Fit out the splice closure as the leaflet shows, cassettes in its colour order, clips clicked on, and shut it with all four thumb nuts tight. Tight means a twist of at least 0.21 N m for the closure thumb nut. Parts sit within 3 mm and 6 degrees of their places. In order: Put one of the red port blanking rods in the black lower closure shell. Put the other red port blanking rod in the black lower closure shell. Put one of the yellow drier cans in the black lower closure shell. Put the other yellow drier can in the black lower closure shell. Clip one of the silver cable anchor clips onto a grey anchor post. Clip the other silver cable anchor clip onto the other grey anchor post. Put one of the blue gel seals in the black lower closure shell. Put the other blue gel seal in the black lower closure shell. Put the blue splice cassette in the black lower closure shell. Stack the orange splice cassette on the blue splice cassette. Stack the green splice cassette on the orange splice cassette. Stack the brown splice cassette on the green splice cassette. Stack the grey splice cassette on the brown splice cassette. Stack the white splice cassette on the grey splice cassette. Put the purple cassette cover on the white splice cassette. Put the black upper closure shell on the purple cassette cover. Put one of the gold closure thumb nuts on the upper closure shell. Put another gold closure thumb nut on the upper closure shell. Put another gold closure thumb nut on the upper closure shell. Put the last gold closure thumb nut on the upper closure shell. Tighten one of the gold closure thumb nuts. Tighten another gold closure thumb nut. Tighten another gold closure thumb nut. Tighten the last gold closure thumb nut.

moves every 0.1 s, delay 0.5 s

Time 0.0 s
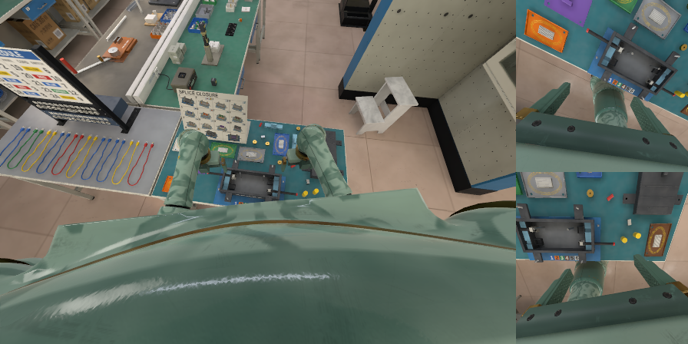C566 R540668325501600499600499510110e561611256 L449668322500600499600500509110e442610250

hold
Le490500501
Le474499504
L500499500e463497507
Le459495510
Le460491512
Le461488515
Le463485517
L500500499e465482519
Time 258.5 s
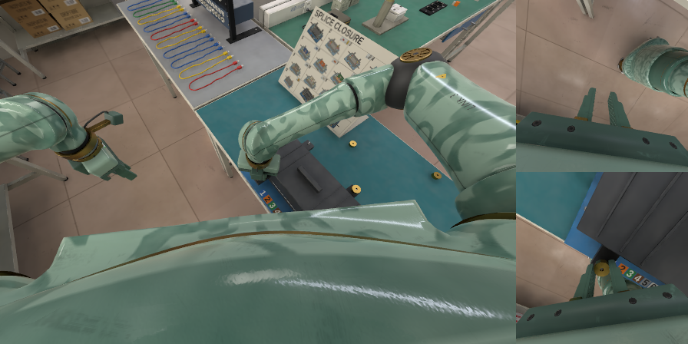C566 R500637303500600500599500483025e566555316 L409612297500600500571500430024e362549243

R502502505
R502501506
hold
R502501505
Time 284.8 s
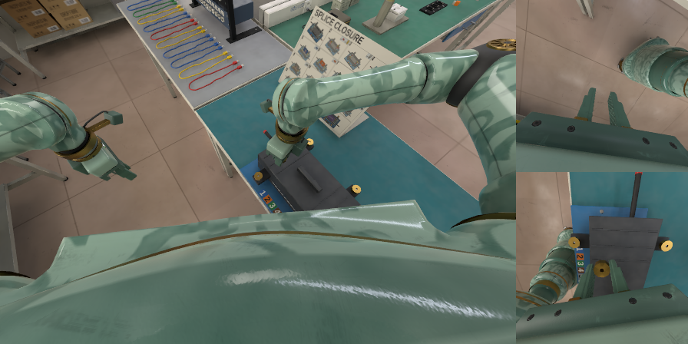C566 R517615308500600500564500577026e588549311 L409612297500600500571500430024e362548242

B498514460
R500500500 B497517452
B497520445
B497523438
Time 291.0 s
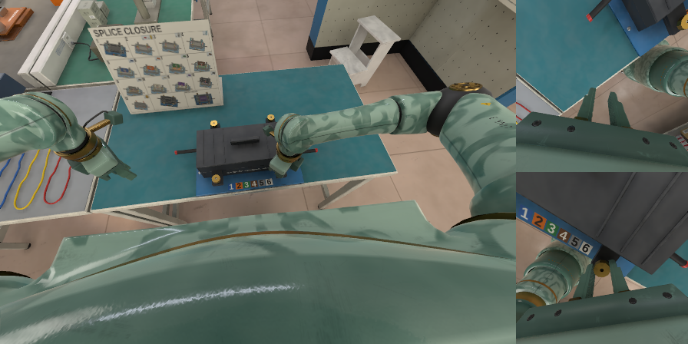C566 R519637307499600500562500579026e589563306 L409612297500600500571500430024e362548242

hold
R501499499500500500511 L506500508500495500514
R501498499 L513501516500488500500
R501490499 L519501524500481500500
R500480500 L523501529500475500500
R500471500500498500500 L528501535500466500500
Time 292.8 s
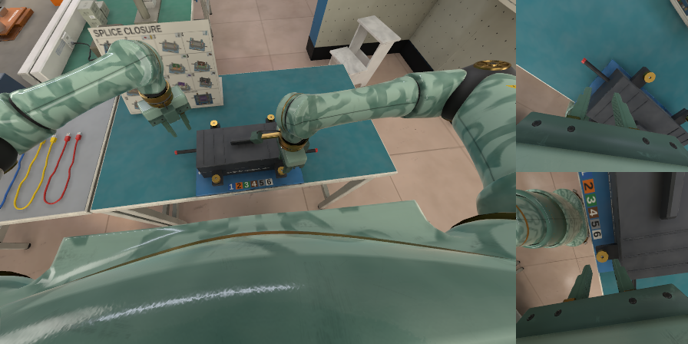C566 R519623307500600500471500596037e590556308 L439615336499600499577501563038e389558286

R500503500500446500500 L508525511502481500500
R500503500500445500500 L503523505502488500500
R500503500500445500500 L501519502501495500500
R500503500501445500500 L500511500
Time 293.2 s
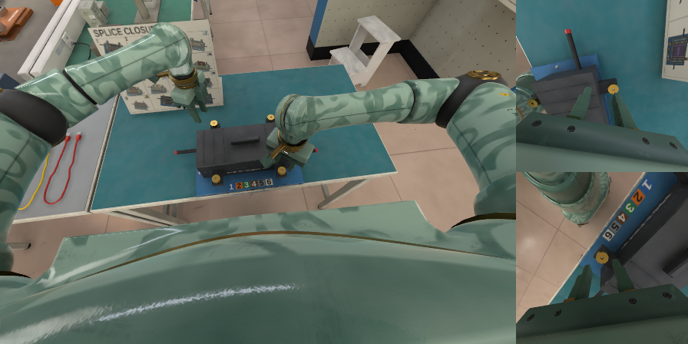C566 R519624307501600499411501545037e590559307 L452617352499600499525501597038e407556297

R500503500501445500500
R500504499500445499500e500509496
R500504499500446499500
R500505500500449500500 L500500500500499500500
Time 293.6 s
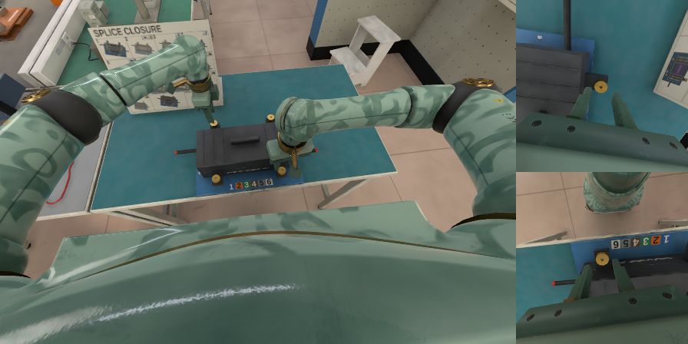C566 R519626307500600499406500466037e591562306 L457626358500600500496500600038e416560300

R500505500500455500500
R500503499500472500500
R499501499500489500500
hold
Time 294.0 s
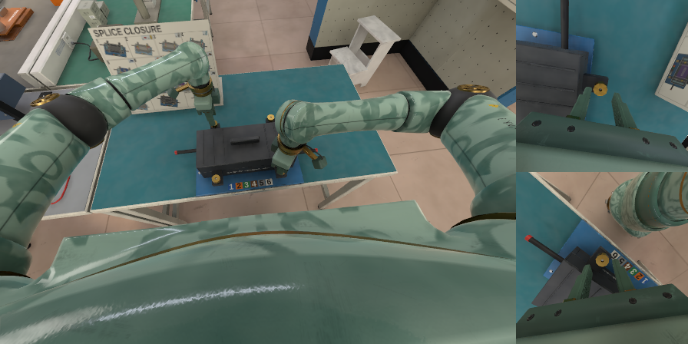C566 R519627307501600500460500408037e591564305 L457629358500600500495500600038e417562299

R500500500
hold
hold
hold
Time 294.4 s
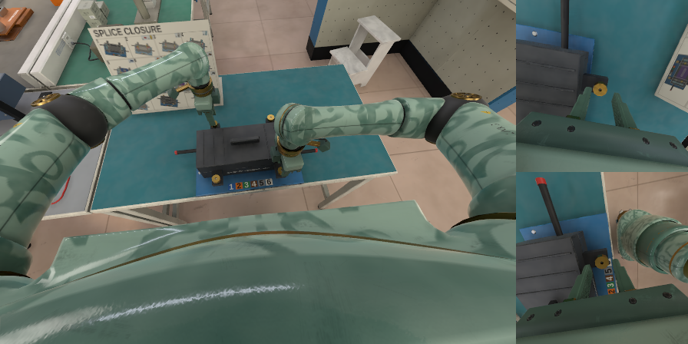C566 R519630307501600500521500402037e591567304 L457629359500600500494500600038e417562299

R500505500501500500497 L500505498500500500497
R500510500 L500510497
R500513499 L500513497
R500514500500500501500 L499513498
R500511500 L500511499501500499500
R501507500500500500465 L500508499501500499465
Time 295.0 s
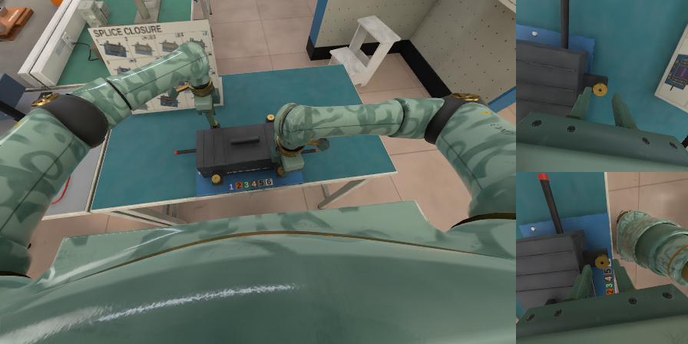C566 R519630307501600500522500402037e590567304 L457629359500600500494500600038e417562299

R500504499
hold
hold
R500503500500504500500 L500503499500504500500
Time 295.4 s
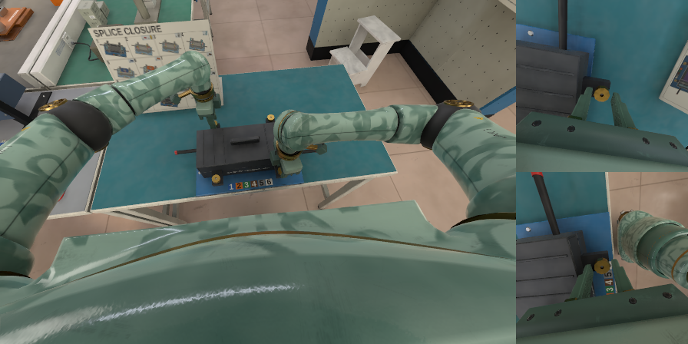C566 R519635307500600500522500403034e590570302 L457634358500600500494500600035e418564299

R500503500500524500500 L500503499500524501500
R500503500500546500500 L500503500500546501500
R500503500500556501500 L500503500500557501500
R500503500500558501500 L500503499500558500500
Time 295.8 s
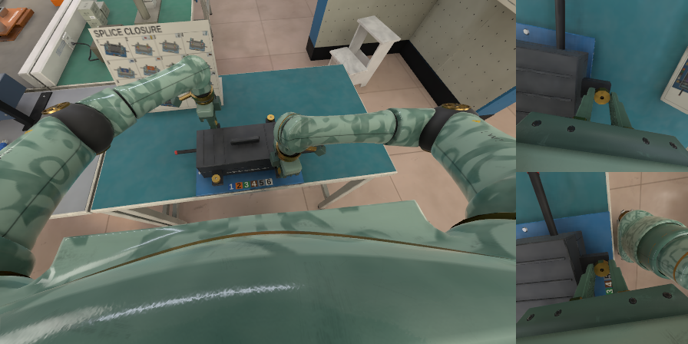C566 R519636307500600500522500403025e590571302 L457636358501600501494500600027e418565298

R500503500500559501500 L500503499500559500500
R500503500500559501500e501505497 L500503499500559501500
R500503500500559501500 L500503500500559501500
R500503500499559501500 L500503500500558501500
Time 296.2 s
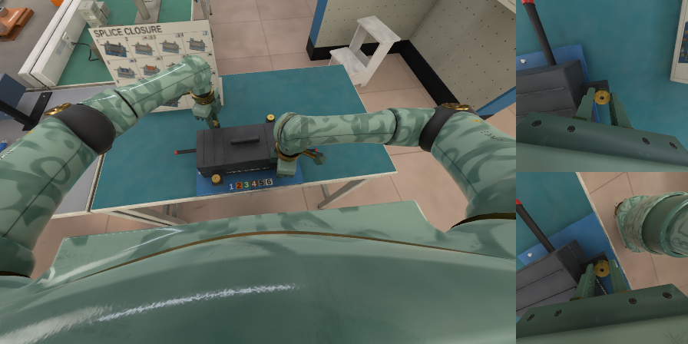C566 R519636307500600500478500402025e590571302 L457636358500600500537500593027e418566298

R500503500499558502500 L500503499500558501500
R500502500500559502500 L500503499500559500500
R500502500500559501500 L500502499500559500500
R501502501499559501500 L500502499501559501500
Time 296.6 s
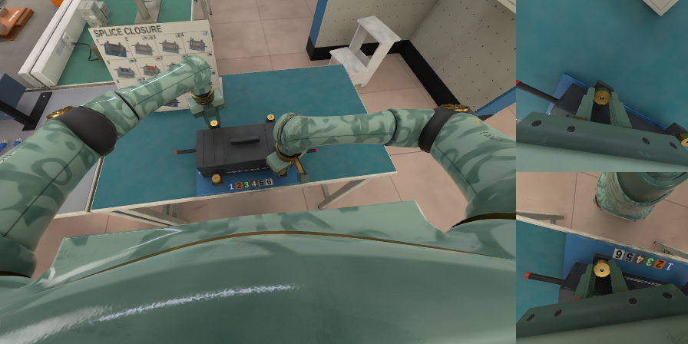C566 R519636307500600501412501453025e590571302 L457636358500600500595500532027e418567298

R501502500499559501500e502505496 L500502500501560501500
R501502500500559501500 L500502500500559501500
R501502500500559501500 L500502499500559501500
R501502500500559501500 L500502499501559501500e499500500
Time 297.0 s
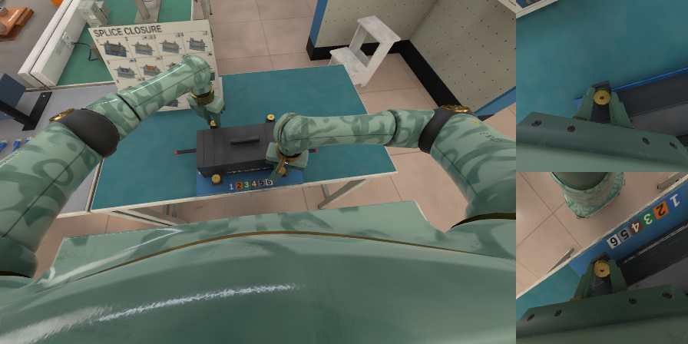C566 R519636307500600501403500525025e590571301 L457636358501600500591499459027e419568297

R501502500500559501500 L500502499501558501500
R501502500500559501500 L500502499501559500500
R501502500500559501500 L500502500500559500500
R501502500500559501500 L500502500500559501500
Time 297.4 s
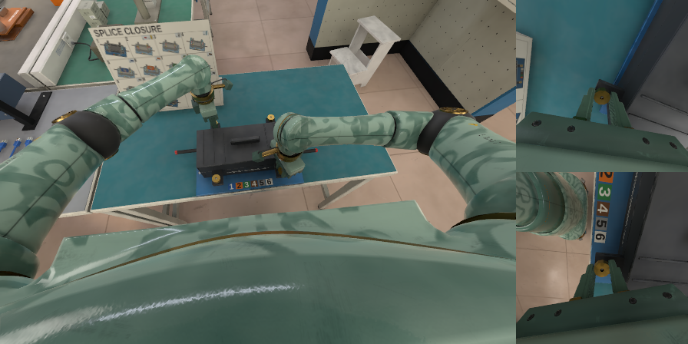C566 R519636307500600500466500594025e590572301 L457636358500600500518500402027e419568297

R501502500500559501500 L500502500501560500500
R501502500500559502500 L500502499501559500500
R501502500500559502500 L500502499501558501500
R501502500499559501500e501505496 L500502499500559501500
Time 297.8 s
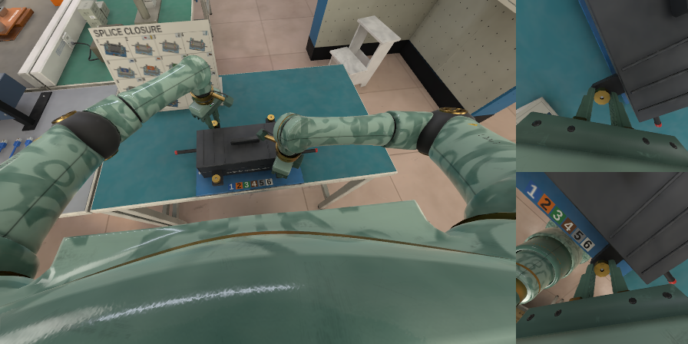C566 R519636307500600500548499588025e590572301 L457636358500600500438500422027e419569297

R501502500499559501500 L500502499500560501500
R501502500500555502500 L500502499500555501500
R500502500500536501500 L500502499500535500500
L500502499500513500500
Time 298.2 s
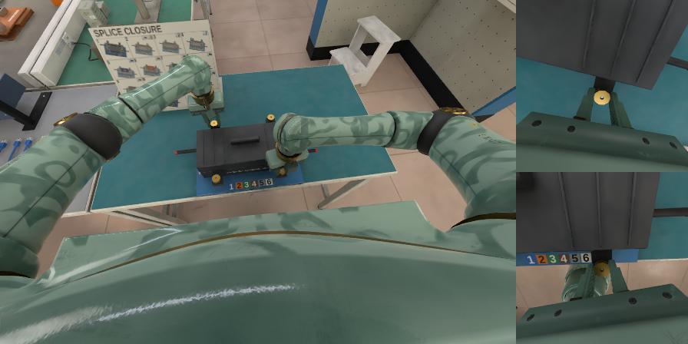C566 R519636307500600501598500521025e590572301 L457636358500600501400501496027e419569297

hold
hold
R500500500500500500500 L500500500
hold
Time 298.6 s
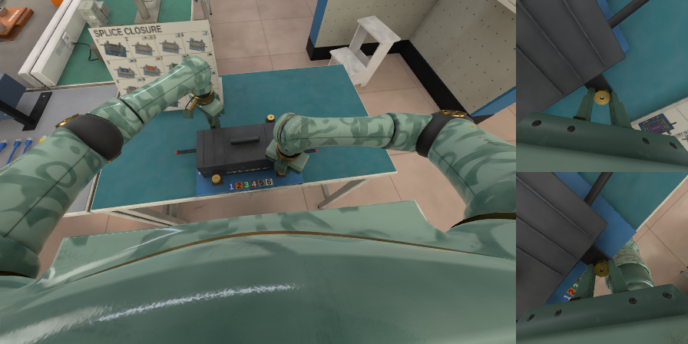C566 R519637307500600500583500444025e590573300 L457636358500600500428500569027e420570296

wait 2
R500501500500476500510 L500501500500476500510
R500501500500451500500 L500501499500451500508
R500501500500441500500 L500501499499441500500
R500500499501440500500 L500500500499440499500
R500500499501439499500 L500500500500439499500
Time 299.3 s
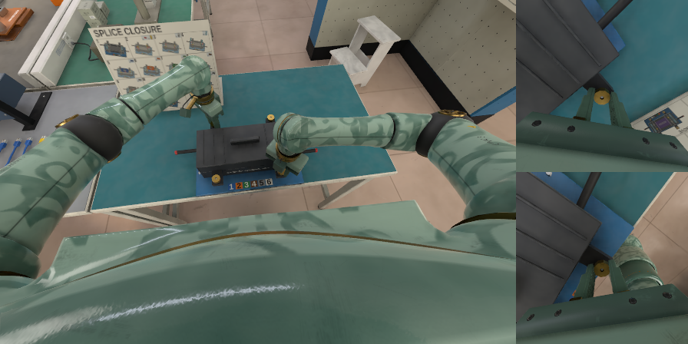C566 R519637307500600500580500440025e590573300 L457636358500600500431500572027e419570296

R500500499501439499500 L500500499500439500500
R500500500500439499500 L500500499500439500500
R500499500500439499500 L500499500499439500500e500497502
R500499500500439499500 L500499500499439500500
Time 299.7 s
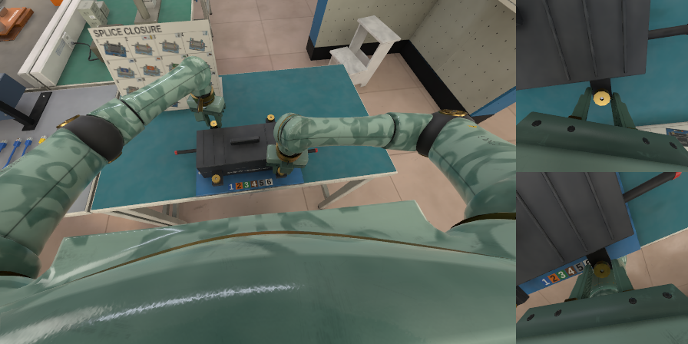C566 R519637307500600500600500503035e590573300 L457636357500600500401500513035e420570296

R500500500501440499500e500502498 L500499500500440500500
R500500500501440499500 L500500499500440499500
R500500499501439499500 L500500499500439499500
R500500499500439499500 L500500499499439499500
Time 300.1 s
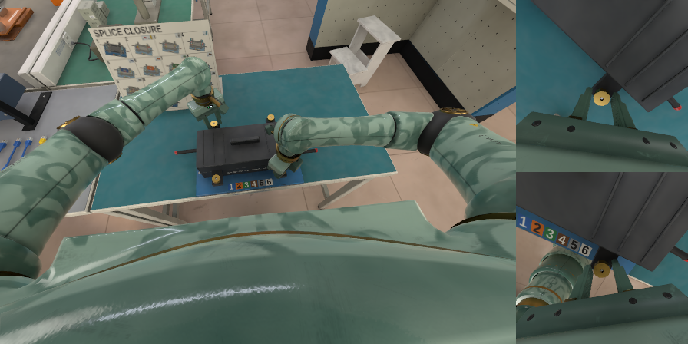C566 R519637307500600500569500573035e591572300 L457637357500600501420501439035e419571296

R500499500500440499500 L500500500499440500500
R500499500500439500500 L500500500499440500500
R500500499501439500500 L500499499500440500500
R500500499501440499500 L500499499500439499500e497497501
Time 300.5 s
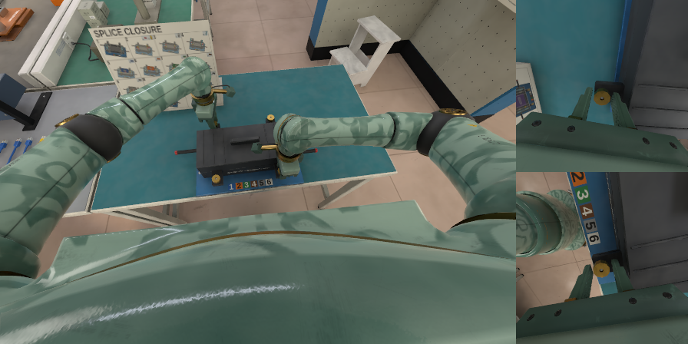C566 R519637307500600500475500597035e590573301 L457637358500600501509501400035e419570296

R500500499501440499500 L500500500500440499500
R500500500500440499500 L499499500499440499500
R500499500500439499500e501502499 L500499500499439499500
R500499500500439500500 L500499500500439500500
